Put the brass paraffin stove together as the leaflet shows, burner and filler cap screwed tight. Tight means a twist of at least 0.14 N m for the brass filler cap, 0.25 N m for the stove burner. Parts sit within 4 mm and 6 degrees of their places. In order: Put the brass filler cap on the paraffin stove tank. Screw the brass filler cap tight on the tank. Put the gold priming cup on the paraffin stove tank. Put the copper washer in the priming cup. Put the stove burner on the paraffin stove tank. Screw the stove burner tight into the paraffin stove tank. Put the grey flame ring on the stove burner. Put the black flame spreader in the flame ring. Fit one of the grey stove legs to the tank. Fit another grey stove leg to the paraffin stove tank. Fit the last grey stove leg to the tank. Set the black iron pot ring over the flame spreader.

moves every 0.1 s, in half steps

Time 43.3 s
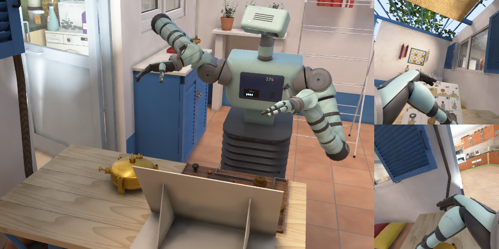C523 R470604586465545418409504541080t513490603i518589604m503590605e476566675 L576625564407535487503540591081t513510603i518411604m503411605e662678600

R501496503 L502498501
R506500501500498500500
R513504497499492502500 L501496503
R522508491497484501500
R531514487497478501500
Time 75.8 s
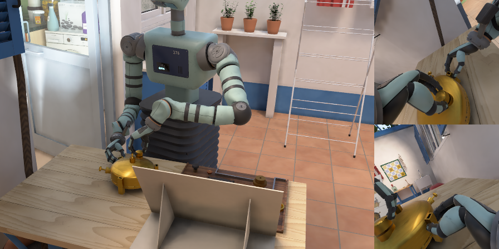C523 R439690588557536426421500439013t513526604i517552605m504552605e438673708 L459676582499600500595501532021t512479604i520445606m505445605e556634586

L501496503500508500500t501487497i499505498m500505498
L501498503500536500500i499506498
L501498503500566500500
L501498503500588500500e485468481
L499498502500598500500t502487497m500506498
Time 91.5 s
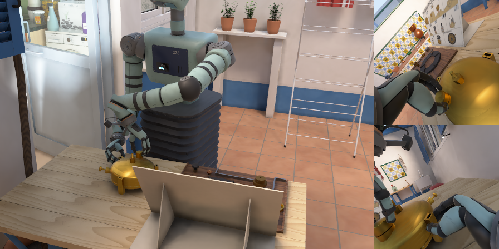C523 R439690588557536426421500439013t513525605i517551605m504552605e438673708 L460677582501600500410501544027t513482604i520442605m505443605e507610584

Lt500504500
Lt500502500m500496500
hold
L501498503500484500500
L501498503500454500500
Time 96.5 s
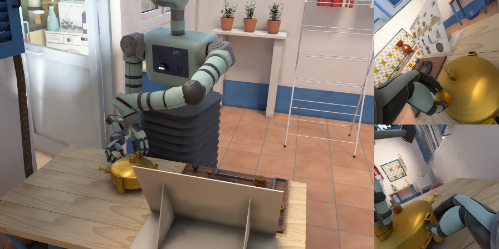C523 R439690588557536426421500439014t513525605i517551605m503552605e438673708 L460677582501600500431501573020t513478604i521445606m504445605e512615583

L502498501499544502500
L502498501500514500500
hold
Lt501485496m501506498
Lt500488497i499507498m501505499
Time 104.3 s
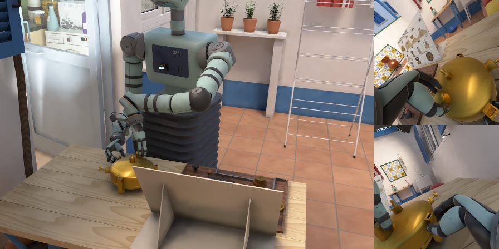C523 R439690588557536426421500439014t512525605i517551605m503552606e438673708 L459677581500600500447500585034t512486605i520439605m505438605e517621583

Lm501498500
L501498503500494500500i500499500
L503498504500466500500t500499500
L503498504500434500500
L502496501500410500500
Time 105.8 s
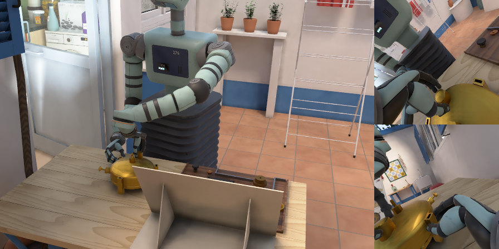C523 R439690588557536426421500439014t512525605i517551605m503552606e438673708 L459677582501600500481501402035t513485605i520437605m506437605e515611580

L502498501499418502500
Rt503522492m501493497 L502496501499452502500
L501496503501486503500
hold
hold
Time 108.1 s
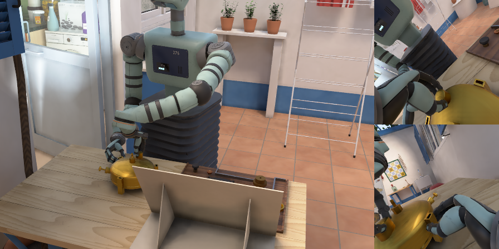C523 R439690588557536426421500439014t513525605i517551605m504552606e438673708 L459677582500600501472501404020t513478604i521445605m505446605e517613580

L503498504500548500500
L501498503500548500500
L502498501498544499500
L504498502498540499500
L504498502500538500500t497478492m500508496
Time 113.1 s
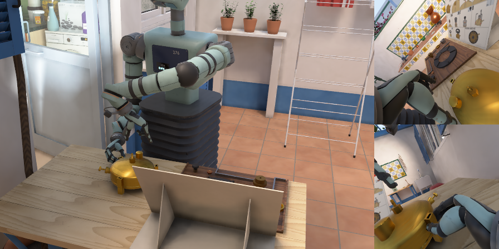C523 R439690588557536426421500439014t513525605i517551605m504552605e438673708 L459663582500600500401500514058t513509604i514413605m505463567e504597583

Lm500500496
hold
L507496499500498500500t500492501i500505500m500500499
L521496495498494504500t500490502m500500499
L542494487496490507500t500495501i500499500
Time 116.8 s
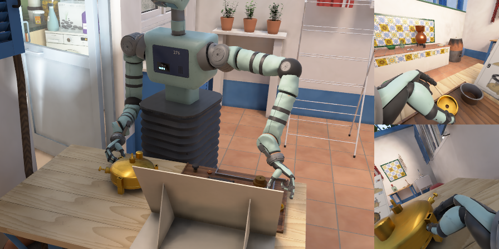C523 R439690588557536426421500439014t513525605i517551605m504552605e438673708 L589687532467572439412500548048t513502604i513419605m505464563e602595603

hold
L497494501
hold
L499496502
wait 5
L498506499
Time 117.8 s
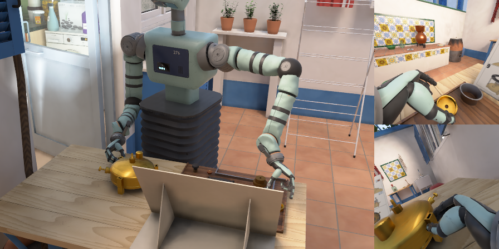C523 R439690588557536426421500439014t513525605i517551605m504552605e438673708 L589687531467572439412500548048t513502604i513419605m505464563e602595603

L496518496
L493528492
L493532492
L493528492
L494520495
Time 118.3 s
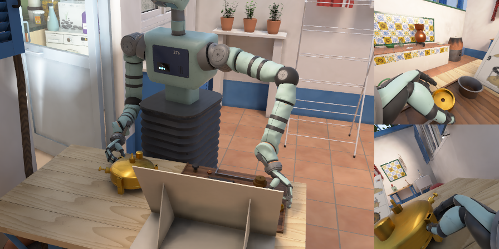C523 R439690588557536426421500439014t513525605i517551605m504552605e438673708 L587696529467572439412500548048t513502604i513419605m505464563e599602600

L495512497
L498504499
L500500500
hold
L499496502
hold
Lt500496500i500502500
Lt500494500i500504500
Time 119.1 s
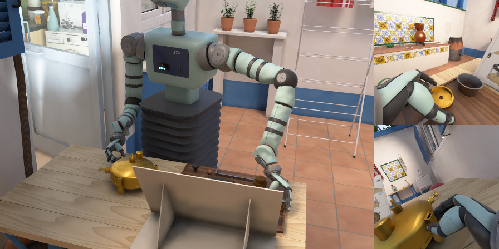C523 R439690588557536426421500439014t513525605i517551605m504552605e438673708 L587697528467572439412500548047t513501604i513420606m505464563e599605600

Li500504500
Lt500495500i500504500
Lt500495500i500504500
Li500504500
Lt500496500i500499500
Lt500497500
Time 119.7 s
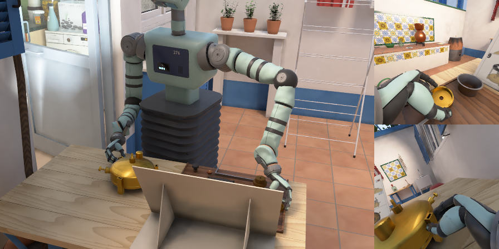C523 R439690588557536426421500439014t513525605i517551605m504552605e438673708 L587697528467572439412500548035t513492604i513424605m505463563e599605600

Lt500496500
Lt500501500i500501500
Lt500497500i500505500m500500499
Lt500492500i500510500m500500497
Lt501488499i501513500
Li500510500m500500497
Lt500487498i500512499m500500497
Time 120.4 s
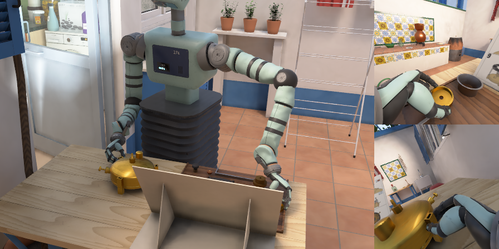C523 R439690588557536426421500439014t513525605i517551605m504552605e438673708 L587697528467572439412500548031t513489604i513429606m505463560e599605600

hold
Lm500500497
L501492503i501512499
L499484502
L496466503m501500498
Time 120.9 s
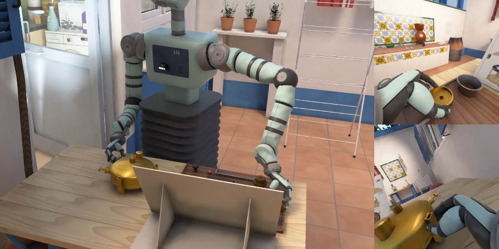C523 R439690588557536426421500439014t513525605i517551605m504552605e438673708 L587696528467572439412500548029t513489604i513430605m505463556e599604600

L491448504
L472442511500504500500
L452446516t501488499m500499498
L428458523500506500500
L410470529500508500500
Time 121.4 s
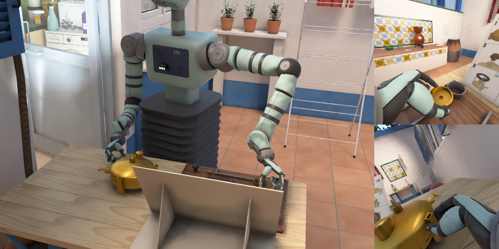C523 R439690588557536426421500439014t513525605i517551605m504552605e438673708 L576683532465572440413500550030t512488604i513430605m506463553e601594601

L403476530499508502500
L402478532500508500500
L400478531500508500500
L400476531499508502500
L403474530499508502500
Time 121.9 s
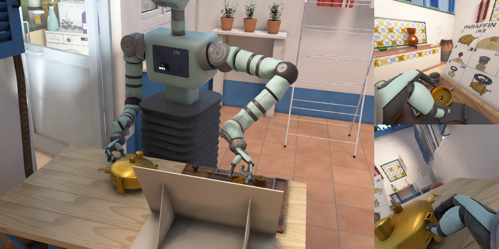C523 R439690588557536426421500439014t513525605i517551605m504552605e438673708 L549678540461572443417500556030t512488604i513430605m506462553e597598597

L402472532500508500500
L402472532500508500500
L403472530500508500500
L403470530498508499500
L402470532497508501500
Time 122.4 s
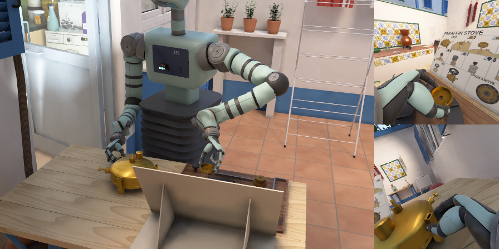C523 R439690588557536426421500439014t513525605i517551605m504552605e438673708 L523670548458572445422501562030t512488604i513430605m506462553e587607590

L403472532499508502500e441532466
L403470532500508500500e434532467
L402470532500508500500
L403472530500508500500
L404476531500508500500
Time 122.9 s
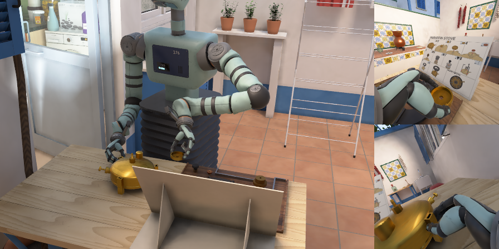C523 R439690588557536426421500439014t513525605i517551605m504552605e438673708 L496663557454572449426501568030t512488604i513430605m506462553e568617582

L402480532499508502500
L402486532499508502500
L401494533500508500500
L403500532500508500500
L408504532499508502500
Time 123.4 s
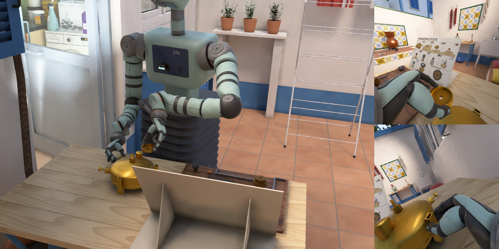C523 R439690588557536426421500439014t513525605i517551605m504552605e438673708 L469661565450572452431501573030t512488604i513430605m506462553e543626580

L424508527499506502500
L444510519499504502500
L470512512500504500500
L488508505
L498504504
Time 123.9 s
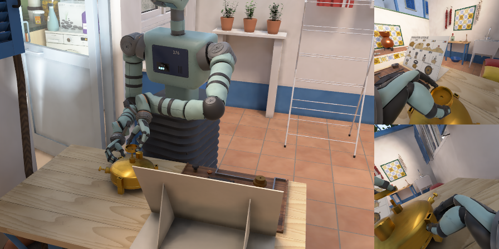C523 R439690588557536426421500439014t513525605i517551605m504552605e438673708 L455665570448572454434501575030t512488604i513430605m506462553e530629583

L501500503
hold
hold
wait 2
L504496502
hold
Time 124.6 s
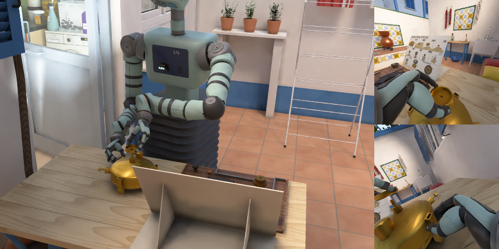C523 R439690588557536426421500439014t513525605i517551605m504552605e438673708 L455665570448572454434501575030t512488604i513430605m506462553e530629583

L501498503
hold
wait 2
L501500503t502488499i500511499
L500506504
L500508504
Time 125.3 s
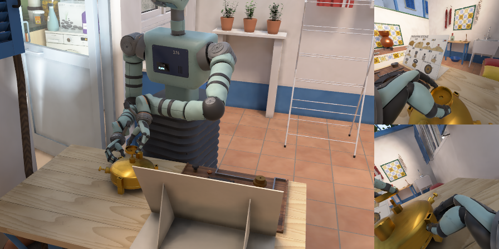C523 R439690588557536426421500439014t513525605i517551605m504552605e438673708 L455667570448572454434501575030t513488605i512430605m506462553e530629583

L501508503
L502508501
L501508503
L501508503
L501508503
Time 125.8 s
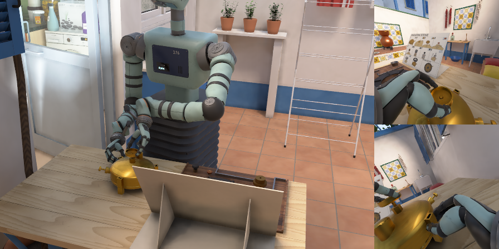C523 R439690588557536426421500439014t513525605i517551605m504552605e438673708 L455670570448572454434501575030t514488605i512430605m506462553e530630583

L501508503
L502508501
L502506501
L501506503
L501506503
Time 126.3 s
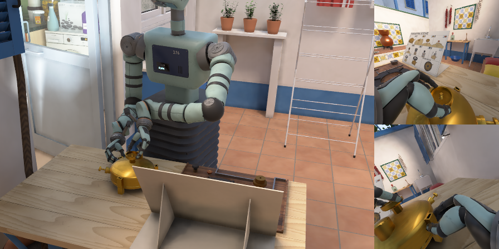C523 R439690588557536426421500439014t513525605i517551605m504552605e438673708 L455673570448572454434501575030t514488605i512430605m506462553e529630584

L499504502t499488498
hold
L501498503
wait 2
Lt501490499i501510500
Lt500495500i500505500
Lt500501500i500499500
Lt500501500
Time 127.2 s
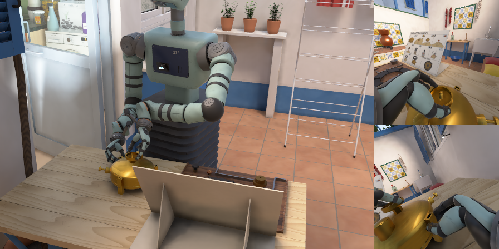C523 R439690588557536426421500439014t513525605i517551605m504552605e438673708 L455673570448572454434501575031t512489605i512429605m506462553e529631584

Lt500502500i500498500
Lt500502500i500498500
Lt500504500i500496500
Lt500508500i500495500m500501504
Li500498500m500502506
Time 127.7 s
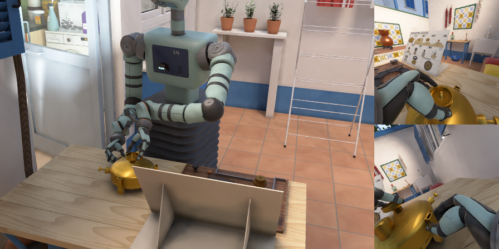C523 R439690588557536426421500439014t513525605i517551605m504552605e438673708 L455673570448572454434501575038t512494605i512424605m506463554e529631584

Lm500501506
Lt501501500m500500505
Lm500499504
L501492503
L503484504
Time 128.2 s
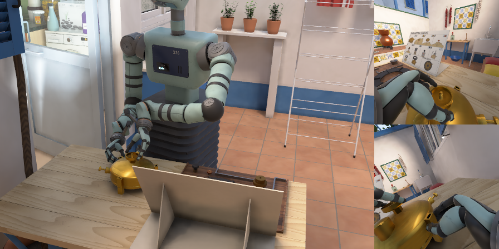C523 R439690588557536426421500439014t513525605i517551605m504552605e438673708 L455673570448572454434501575042t513498605i512424605m506463562e529631584

L506476505
L509468509
L513462511
L513466511e513508502
L510472512
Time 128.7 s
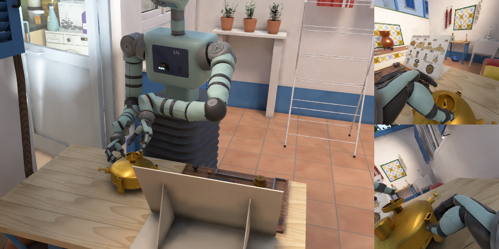C523 R439690588557536426421500439014t513525605i517551605m504552605e438673708 L458665572448572454434500575042t513498605i512424605m506463562e532631583

L505482507
L503492504
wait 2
Li500499500
Lt500502500i502497500m499500506
Lt500506500i504493500m499495522
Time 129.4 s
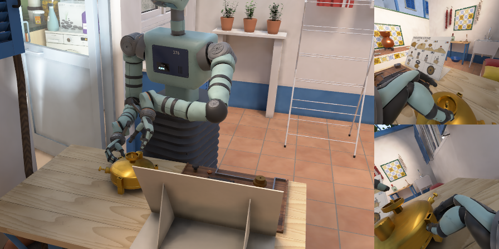C523 R439690588557536426421500439014t513525605i517551605m504552605e438673708 L458663573448572454434501575042t513498605i513423605m505463563e533632584

Lt500510499i505492500m499475538
Lt500510499i505492500m501454536
Lt500507499i502496499m502452521
Lt500504499i502498499m500471506
Lm500486499
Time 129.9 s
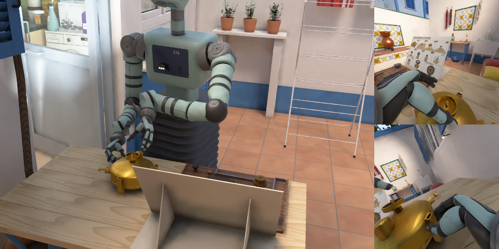C523 R439690588557536426421500439014t513525605i517551605m504552605e438673708 L458663573448572454434501575081t513510603i519414605m506416606e533632584

hold
hold
L506494492t500490501i500503500m500506500
L514490476t500484501i500509500m500513500
L526486457502496501500t500484501i500508499m500513500
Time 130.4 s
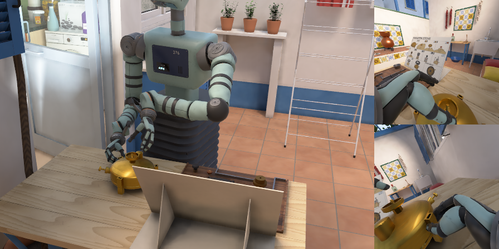C523 R439690588557536426421500439014t513525605i517551605m504552605e438673708 L460663570448572454434501575071t513502604i520419607m506417605e534630582

L535482444504492502500t500487500m500512500
L545482440508482502500t500494500i500506499m500512500
L556486445514472503500t500493500i500510500m500505500
L558490460518462504500i500506500m500505500
L557494475520454505500i500505500m500503500e513476493
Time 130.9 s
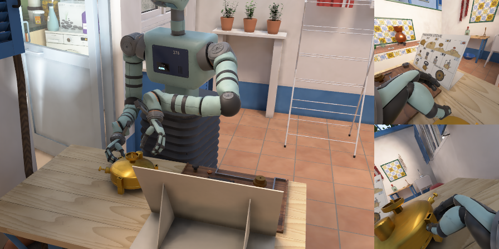C523 R439690588557536426421500439014t513525605i517551605m504552605e438673708 L473660555456576452420492559044t513488604i520432605m506431605e544623579

L553496493521452504500t500498500i500501500e500446482
L548496506521452502500t500494500i500503500m500504500e492422476
L546496512523450503500t500499500i500501500m500501500e488414479
L544494515523450503500t500501500e494428486
L543494517523450503500m500499500
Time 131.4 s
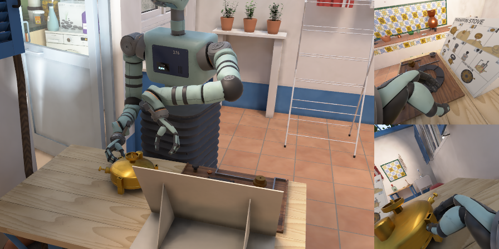C523 R439690588557536426421500439014t513525605i517551605m504552605e438673708 L487660556475584452403480515038t513485604i520434605m506435605e544604574

L542498519523450503500
L543506521523450503500
L544516524524450505500
L545528527524450505500
L546536529523452503500
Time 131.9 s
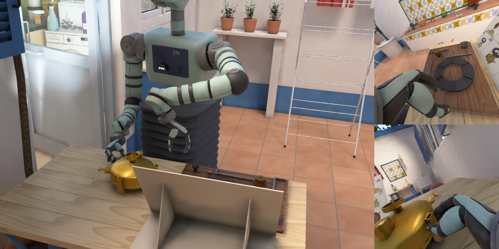C523 R439690588557536426421500439014t513525605i517551605m504552605e438673708 L499664561492593464409478465040t513487604i520434605m506435605e549600574

L545540531523452503500
L545542531522452504500
L547542532522452504500
L549538536522454504500
L557536542520456505500
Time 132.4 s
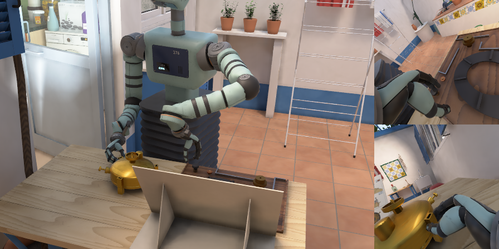C523 R439690588557536426421500439014t513525605i517551605m504552605e438673708 L512676570501599483435488425040t513487604i520434605m506435605e560605577

L564532547520458505500e569526528
L563526549519462503500e569522532
L559522547516466504500
L546516538512474504500
L530508526508484502500
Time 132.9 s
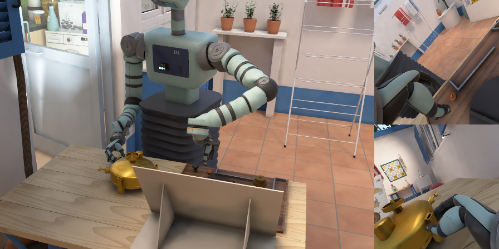C523 R439690588557536426421500439013t513525605i517551605m504552606e438672708 L528684582500600499465499406040t513487604i520434605m506435605e578609584

L513502513
hold
hold
hold
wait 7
L497508501
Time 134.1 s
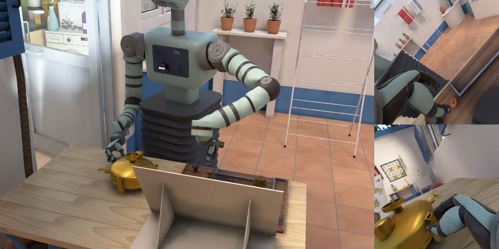C523 R439690588557536426421500439013t513525605i517551605m504552605e438673708 L530685584500600500467500406040t513487604i520434605m506435605e580609585

L497522501
L499534502
L501540503
L499534502
L499524502
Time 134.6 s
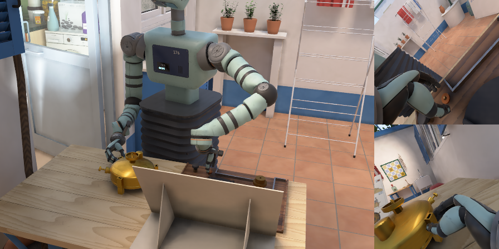C523 R439690588557536426421500439013t513525605i517551605m504552605e438673708 L530694584500600501467501406040t513487604i520434605m506435605e578615586

L499514502
L501506503
hold
L499498502
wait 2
Lt500497500i500503500m500503500
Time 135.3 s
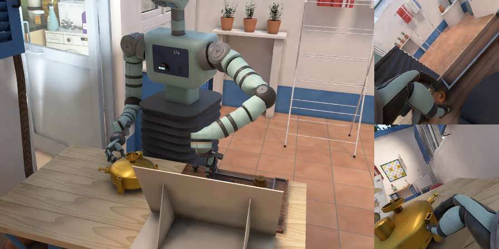C523 R439690588557536426421500439014t513525605i517551605m504552605e438673708 L530696584500600500467500406040t513487604i520434605m506435605e577617586

Lt500495500i500505500m500505500
Lt500495500m500505500
Lt500495500i500505500m500505500
Lt500496500i500505500m500505500
Lt500496500i500505500m500505500
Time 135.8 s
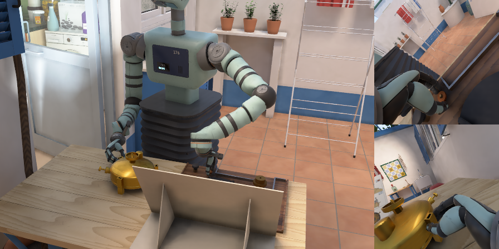C523 R439690588557536426421500439014t513525605i517551605m504552605e438673708 L530696584500600500467500406025t513480605i520442605m506442605e577617586

Lt500496500i500505500m500505500
Lt500496500i500505500m500505500
Lt500495500i500505500m500505500
Li500505500m500505500
Lt499500500i500501500m500503500
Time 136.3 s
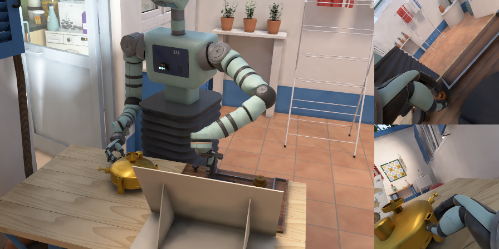C523 R439690588557536426421500439014t513525605i517551605m504552605e438673708 L530696584500600500467500406016t513477605i520447606m506449606e577617586

Lt500495499i500502499m500501499
Lt500491497i499503498m500502498
L499496502
L499492502i499505499m499504499
L501488503
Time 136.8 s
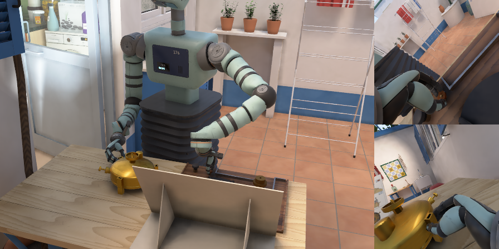C523 R439690588557536426421500439014t513525605i517551605m504552605e438673708 L530696584500600500467500406015t513475604i520447605m505449605e577617586

L501484503t501493499
L499474502
L495462502500498500500
L483450498498492499500
L469446496496488500500
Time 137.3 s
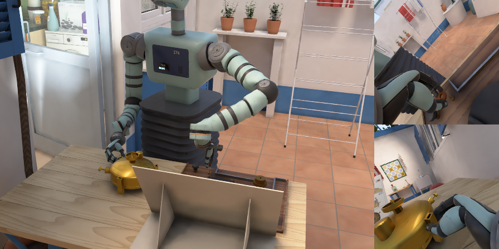C523 R439690588557536426421500439013t513525605i517551605m504552605e438673708 L528687583500600499471499404014t513476605i520448606m505450605e578612585

L445454493493480501500
L428464489491472500500
L418468486491468500500
L415468487492466503500
L415466487494466504500
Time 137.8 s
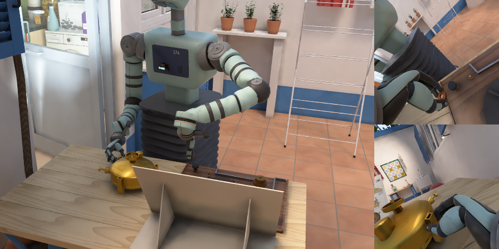C523 R439690588557536426421500439014t513525605i517551605m504552605e438673708 L507677579501600491498491400014t513476605i520448606m505450605e570610580

L416462485495464502500
L416460485496464503500
L417460488498464504500
L416460485500464504500
L414460484502464505500
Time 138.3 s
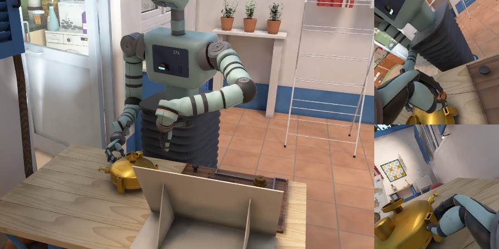C523 R439690588557536426421500439014t513525605i517551605m504552605e438673708 L484667575502600491532491406014t513476605i520448606m505450605e557608576

L414464484502466505500
L414470484504466504500
L415484482506466505500
L417496483509468504500
L428506487507472504500
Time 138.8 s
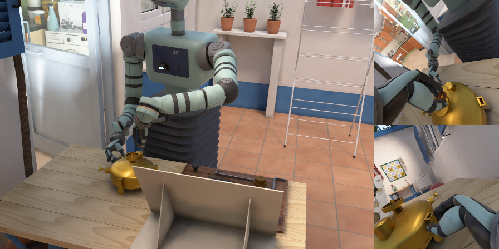C523 R439690588557536426421500439014t513525605i517551605m504552605e438673708 L460663571502600499559498420014t513476605i520448606m505450605e540609575

L447514489504478504500e458512504
L470516494503488504500
L487512498
L497506501
hold
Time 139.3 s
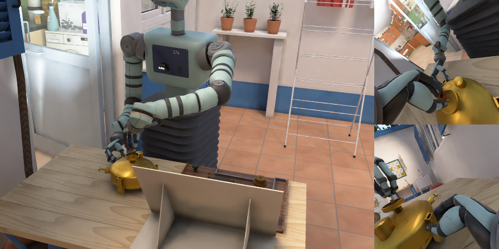C523 R439690588557536426421500439014t513525605i517551605m504552605e438673708 L454666569500600501565501424014t513476605i520448606m505450605e534611576

hold
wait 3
L500502500
L501506498
L501508498
L502508501
